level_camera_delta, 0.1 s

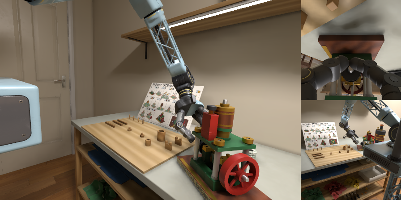R 181 216 535, 10 77 -63, 99 -1 15, 0, tips 0 -16 172, 30 123 158, 0 8 173, -30 124 158. Camera 1096, 1 15 99, 100 -5 0

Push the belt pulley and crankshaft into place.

R502500480490490498522t500492503i500502498m500514505r500501499
